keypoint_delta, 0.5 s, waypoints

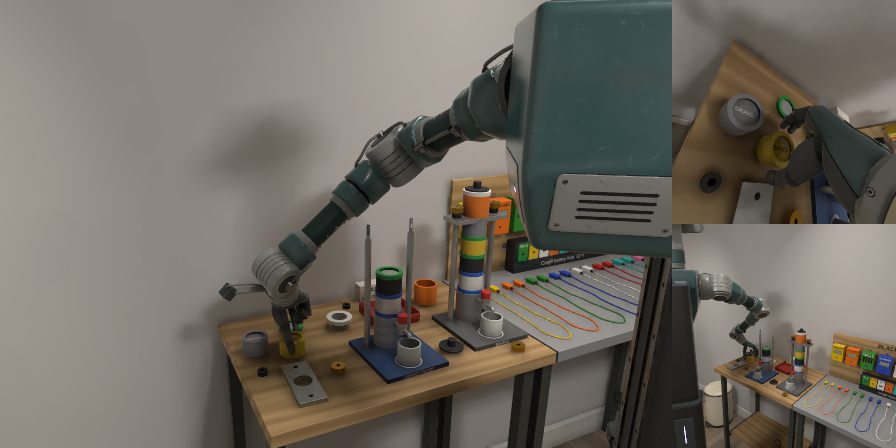R -101 556 992, 19 98 1, -7 1 100, 71, tips 15 3 124, 24 90 125, 6 90 125, -10 41 65, -21 39 60. Base. Camera 595, 0 29 96, 100 1 0

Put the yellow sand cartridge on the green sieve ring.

R500503499499500511501500490t500506500i499495500m500495500r500500500l501500499 B500500500
